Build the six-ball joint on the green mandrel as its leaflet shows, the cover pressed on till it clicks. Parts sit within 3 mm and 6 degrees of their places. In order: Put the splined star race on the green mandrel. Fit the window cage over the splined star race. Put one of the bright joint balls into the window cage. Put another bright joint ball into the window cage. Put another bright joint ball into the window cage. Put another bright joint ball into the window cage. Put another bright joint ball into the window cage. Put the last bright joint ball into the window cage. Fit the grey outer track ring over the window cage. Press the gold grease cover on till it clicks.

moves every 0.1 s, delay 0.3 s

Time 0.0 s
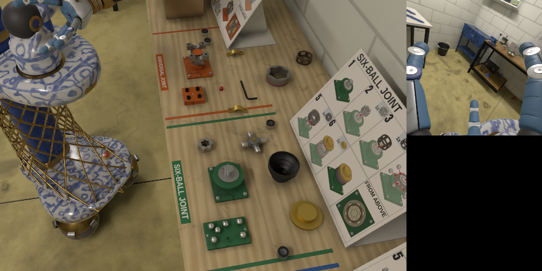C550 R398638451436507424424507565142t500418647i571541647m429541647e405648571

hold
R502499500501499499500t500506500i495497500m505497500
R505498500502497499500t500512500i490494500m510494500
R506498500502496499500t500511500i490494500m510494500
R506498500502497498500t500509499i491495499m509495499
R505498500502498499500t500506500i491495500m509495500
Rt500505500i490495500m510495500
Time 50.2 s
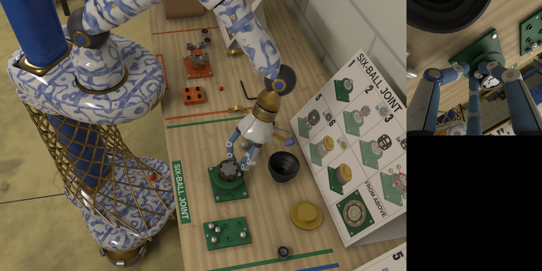C550 R525702397468591473431458441018t500482647i515508648m485508647e491596450

Rt500507497
Rt500507498
Rt500507497
hold
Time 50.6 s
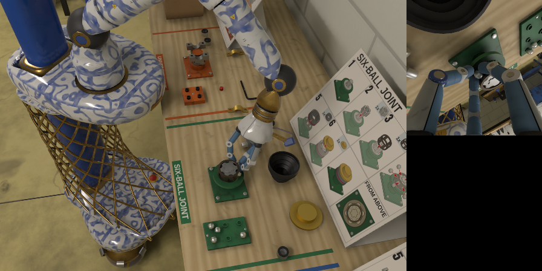C550 R525702397468591473431458441012t500492644i515508648m485508647e491596450

hold
Rt500503499
R501500501t500500501i499500500m501500500
R502500502t500498501i501500500m499500500
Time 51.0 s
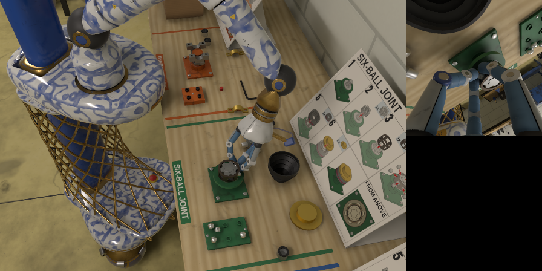C550 R525702397468591473431458441006t500499641i514508648m485508647e491596450

R503498503t500495501i502501500m498501500
R505492504500499500500t500485503i506503500m494503500
R506485505501497500500t500483503i504503499
R506477505502494499500t500486503m498502499
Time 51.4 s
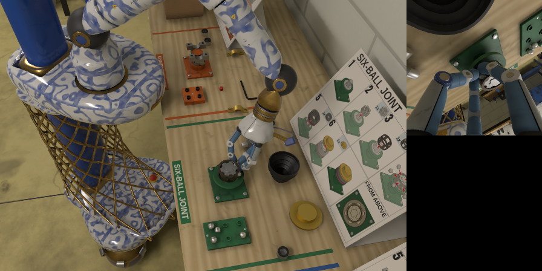C550 R526702397468591473431458441006t500499642i514507648m486508647e491596450

R504472503503490499500t500493502
R498479495505486500500m501500500
R493489486505484500500t500498501
R490495481506483499500
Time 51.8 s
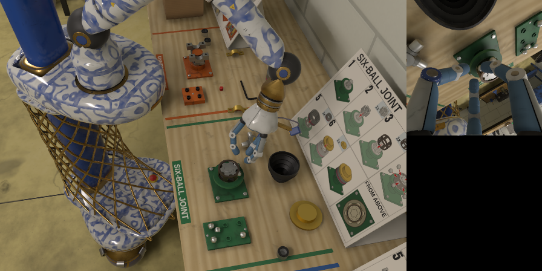C550 R529694399471592473435460436024t500482645i518510647m481511647e489593451

R488498479506482499500
R487499479505482499500
R487499479505482499500
R488499479506483499500
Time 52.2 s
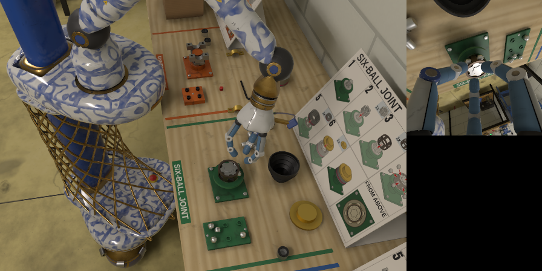C550 R526689393478594474453467418026t500479647i518510647m482511647e482587447

R488499478506483500500
R487500479506482500500
R487500479506482499500
R488499479505483499500
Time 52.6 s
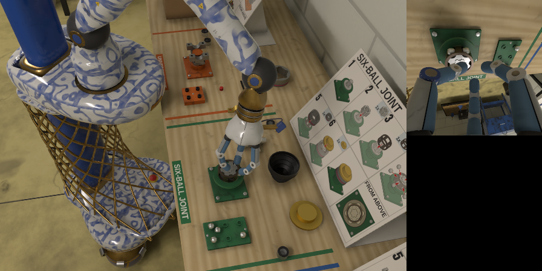C550 R520689384486596477477475406026t500479647i518510647m482511647e476583440

R488499478505482499500e483500477
R488500478506482499500
R487500478506482499500
R487499478506482499500
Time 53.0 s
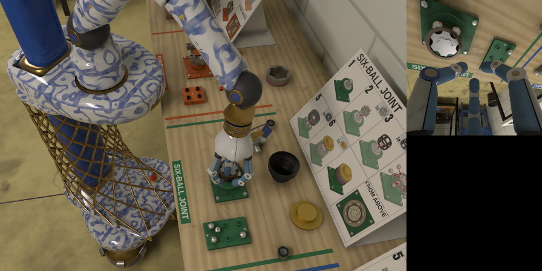C550 R515689375492598483503483402026t500479647i518510647m482511647e469582432

R488501479506483499500
R489507480505483499500
R490515482505483499500
R493524486505485499500
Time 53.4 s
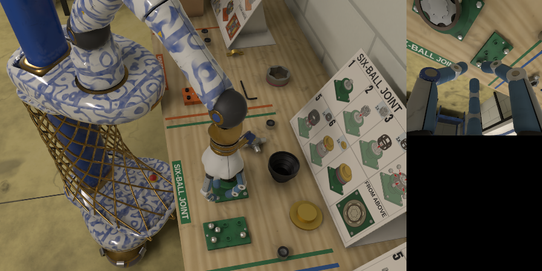C550 R510689365497600490530492405026t500479647i518510647m482511647e462584421

R495529490504488500500
R496526494502491500500
R498519497501494499500
R499510499501497500500
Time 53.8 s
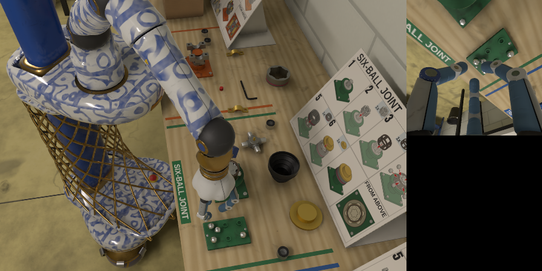C550 R506697359500600498551499414026t500479647i518510647m482511647e459590412

R499504499500499500500
R500500500
hold
hold
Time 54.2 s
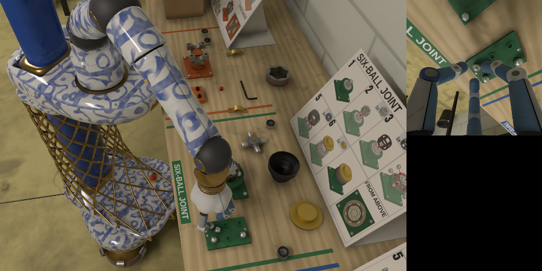C550 R505704357500600500558500419026t500479647i518510647m482511647e459596407

hold
R498507500
R497514501
R498516501
R499513500
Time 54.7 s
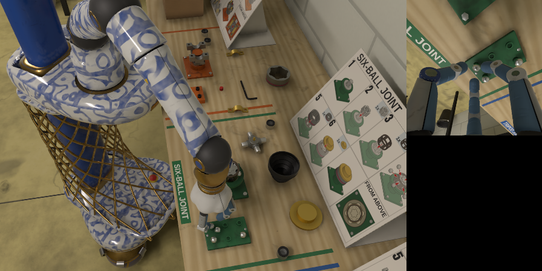C550 R505704357500600500558500419026t500479647i518510647m482511647e459595407

R499507500
hold
hold
hold
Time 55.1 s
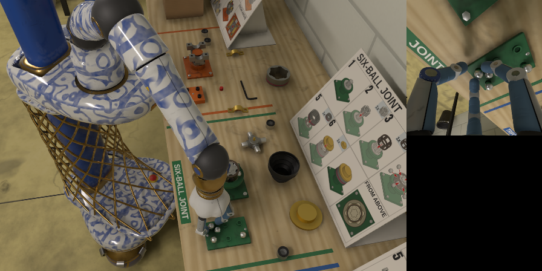C550 R504710358500600500558500419026t500479647i518510647m482511647e460598405

Rt500502500i498499500m502499500
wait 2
Rt500502500i498499500m502499500
hold
Rt500502500i498499500m502499500
Rt500502500
Rt500502500i498499500m502499500
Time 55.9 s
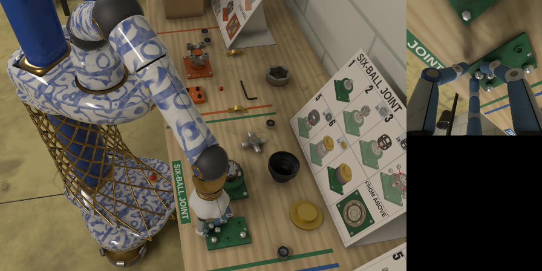C550 R504711357500600500558500419022t500482647i517509647m484510647e460598405

Rt500502500
Rt500502500m501499500
Rt500502500i498499500
Rt500502500
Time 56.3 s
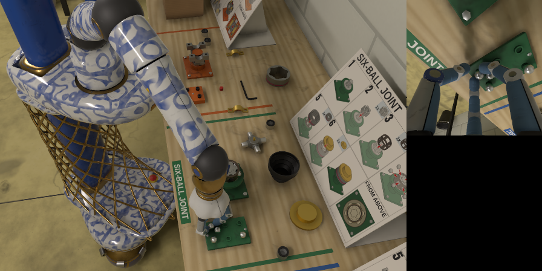C550 R504711357500600500558500419018t500484647i515509647m485509647e460598405

R500499500t500502500m502499500
R500490500
R501480502
R501471507498502499500
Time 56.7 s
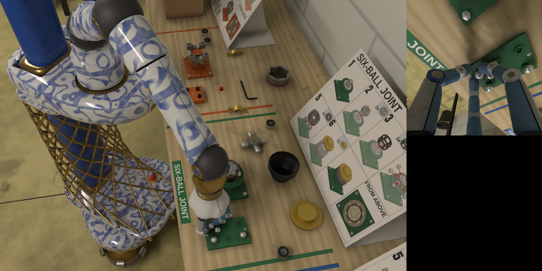C550 R504711357500600500558500419016t500487647i514508647m485508648e460598405

R502464513496504498500
R504464525494507498500
R507470537493509497500
R509481546491510496500
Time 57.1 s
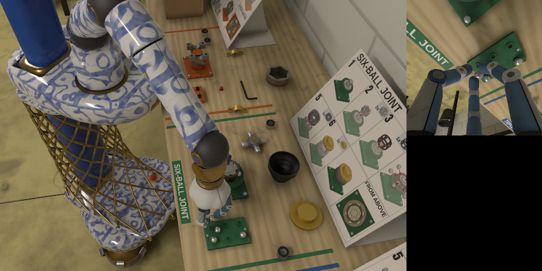C550 R505701359501600497556497417015t500488647i515508648m485508648e458593408

R510493551490511496500
R510499553490511496500
R510500554491511496500
R510501551491511496500
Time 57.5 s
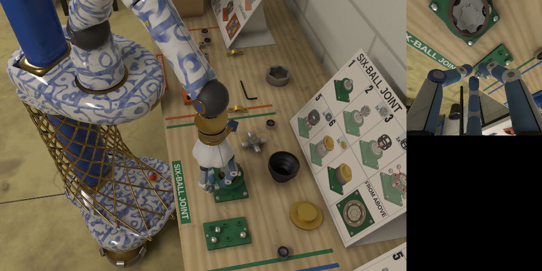C550 R508690376506599484544483412015t500488647i515508648m485508648e457578425

R509505545491510496500e513496541
R508514532492509497500e519504532
R507521517493508498500
R505521505495505498500
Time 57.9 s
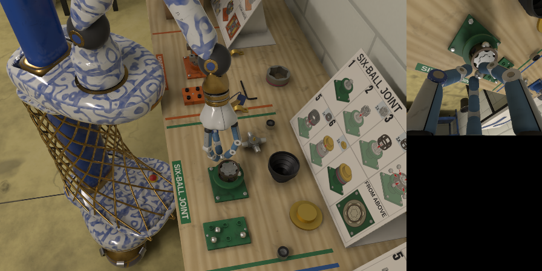C550 R512691398508595468528467410015t500488647i515508648m485508648e461571446

R502517500497503499500
R500510498499502499500
hold
hold
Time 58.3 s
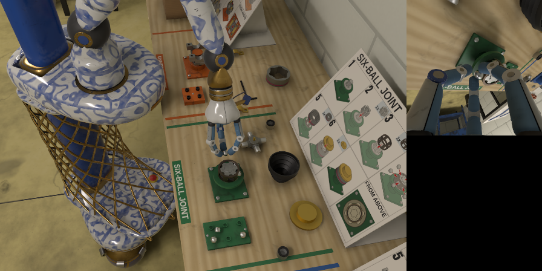C550 R515699404508591459518458411015t500488647i515508648m485508648e470575458

hold
R500502496
R500504492
R500503491
R501501493
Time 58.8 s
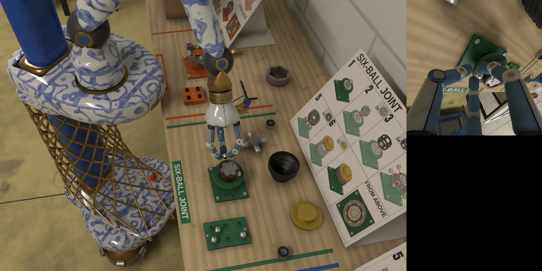C550 R515700404508591459516458411015t500488647i515508648m485508648e473577459

hold
R500500499
hold
hold
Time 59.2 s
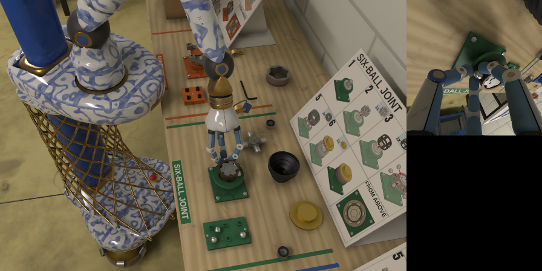C550 R515702401508591459516458411015t500488647i515508648m485508648e475578457

Rt500507498
Rt500508496
Rt500508496
Rt500508496
hold
Rt500506498
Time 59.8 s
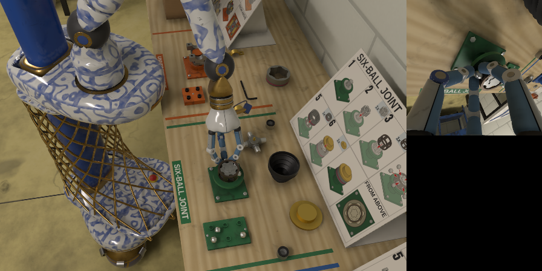C550 R515702400508591459516458411011t500493645i515508648m485508648e475578457

Rt500505498
Rt500503499
Rt500501499
hold
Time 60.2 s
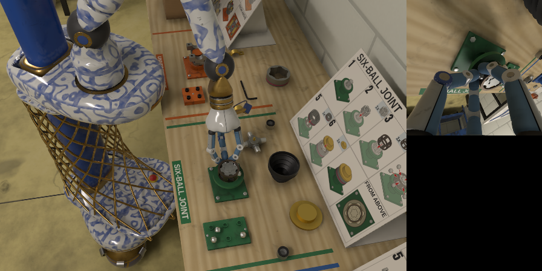C550 R515702400508591459516458411006t500501641i514508647m486508648e475578457

hold
Rt500480507i501501499m500501498
R499500502t500475508i505503500m496503499
R499500503t500480505
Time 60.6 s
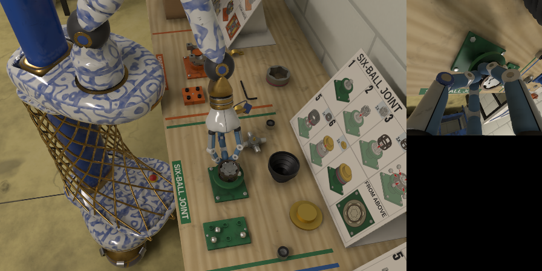C550 R515702400508591459516458411008t500504639i513508647m486508648e475578457

R499498503
R499493506i501501500
R499485508501500500500
R498476506502499501500
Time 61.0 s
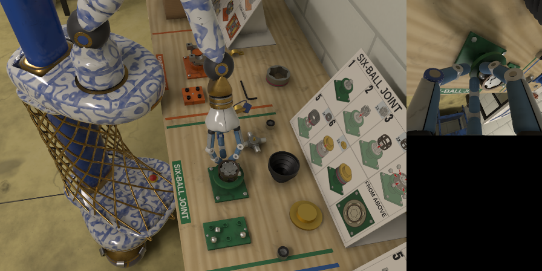C550 R515702401508591459516458411021t500482646i517510647m484510647e475578457

R497471499504498501500
R496478480507498502500
R495489459509497503500
R495496448510496503500
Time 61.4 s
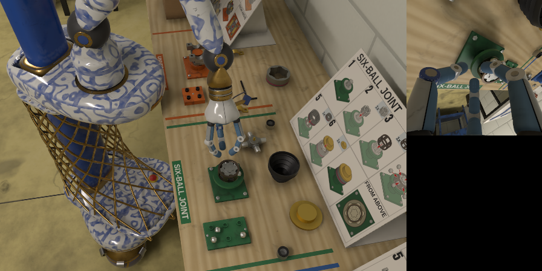C550 R514695404508591460517459410025t500480646i518510647m482510647e468574457

R494498446510496502500
R493499447509496502500
R493500447509495502500
R493501446509495502500
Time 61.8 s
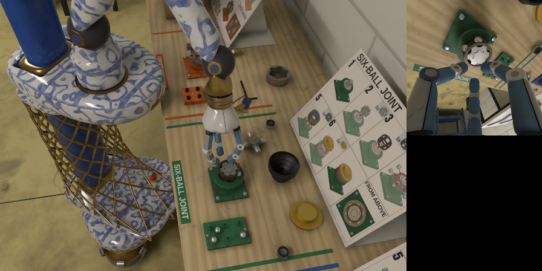C550 R512689389506596472522471407025t500480646i518510647m482510647e461573442

R493502447509496503500
R495509456508497502500
R497517465506497501500
R497523475504498501500
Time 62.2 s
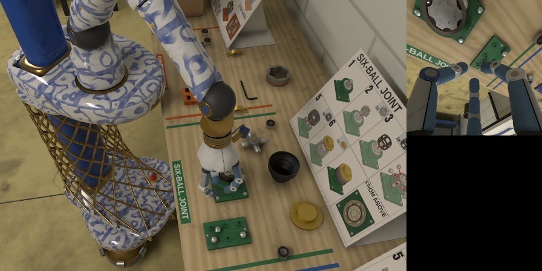C550 R510689366504599487529486405025t500480646i518510647m482510647e459581423

R498527484503498501500
R499524491502499501500
R500519495
R500509499500500500500
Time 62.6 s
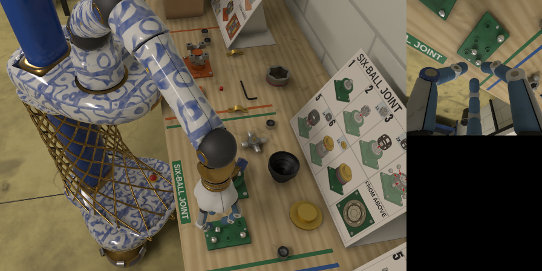C550 R508696351501600498534497406025t500480646i518510647m482510647e461595408

hold
R500500500
hold
R500501500
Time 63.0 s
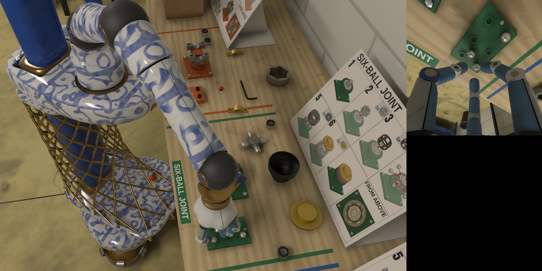C550 R507704348500600500534500406025t500480646i518510647m482510647e462602404

R499507501
R497513502
R498514502
R499512501
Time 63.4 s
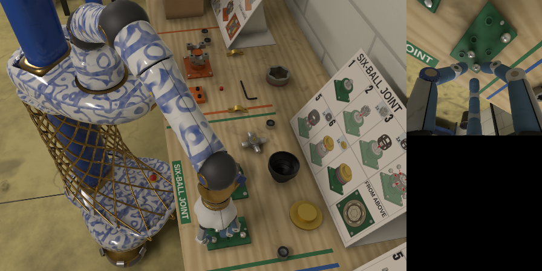C550 R507705348500600500535500406025t500480646i518510647m482510647e462602404

hold
R500502500
hold
hold
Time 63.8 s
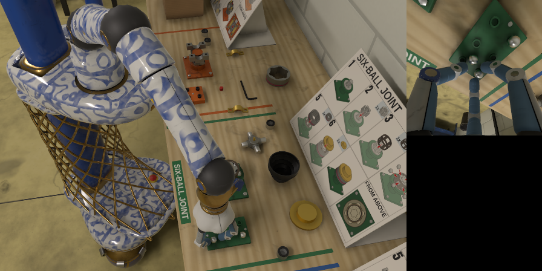C550 R507711349500600500535500406025t500480646i518510647m482510647e463604403

Rt500502500i498499500m502499500
Rt500502501
hold
Ri498499500m502499500
hold
Ri498499500m502499500
Ri498499500m502499500
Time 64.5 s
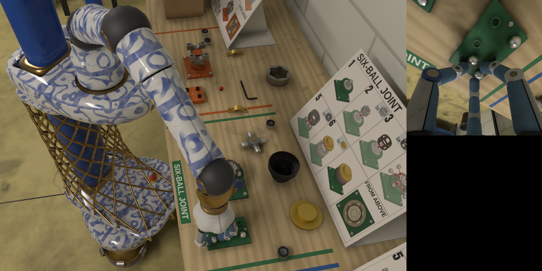C550 R507711349500600500535500406022t500481647i516510647m484510647e463604403

hold
Ri498499500m501498500
Ri499498500
Rm502499500
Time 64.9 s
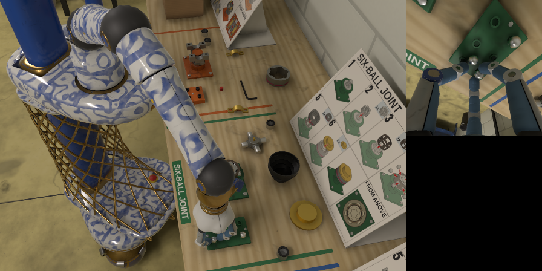C550 R507710349500600500534500406020t500482647i515509647m485509647e463604403

Ri499499500
R500499500
R500491500500499500500
R500481502500498499500e491488503
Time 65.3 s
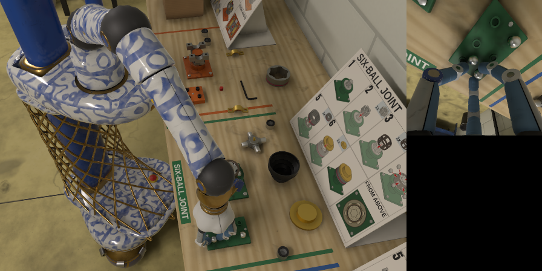C550 R507710349500600500535500406019t500482647i514507648m485508648e463604403

R499471509498495498500
R498466516496490497500
R497472525495486495500
R496481531495485494500
